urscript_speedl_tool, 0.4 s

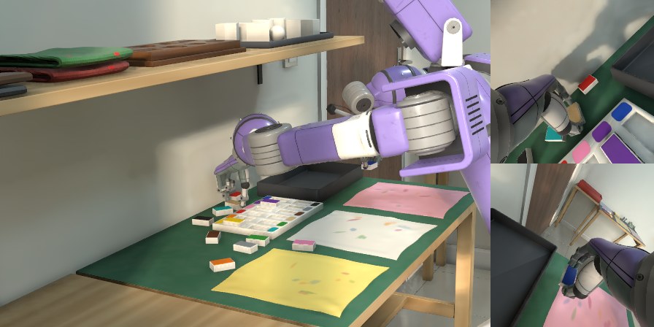R 333 474 1978, 0 100 0, 58 1 82, 42, tips 15 18 124, 24 75 125, 6 75 125, -10 43 56. L -47 526 1811, 0 100 1, 71 1 -71, 27, tips 15 -17 124, 15 -73 125, 6 -44 66, -10 -42 58. Base. Camera 544, -1 23 97, 100 3 0

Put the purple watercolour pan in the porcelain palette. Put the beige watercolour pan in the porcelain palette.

speedl(in_tool([0.000, 0.000, 0.000, 0.00, 0.00, 0.00]), a=5) # right
rq_move(184) # right
set_thumb([0.000, 0.000, 0.000]) # right
set_index([0.000, 0.000, 0.000]) # right
set_middle([0.000, 0.000, 0.000]) # right
set_ring([0.000, 0.000, 0.000]) # right
speedl(in_tool([-0.004, 0.015, -0.060, 0.00, 0.00, -0.02]), a=5) # left
rq_move(224) # left
set_thumb([-0.001, -0.003, 0.000]) # left
set_index([0.000, 0.000, 0.000]) # left
set_middle([0.000, -0.003, -0.005]) # left
set_ring([0.000, 0.000, 0.000]) # left
set_base([0.000, 0.000, 0.000])
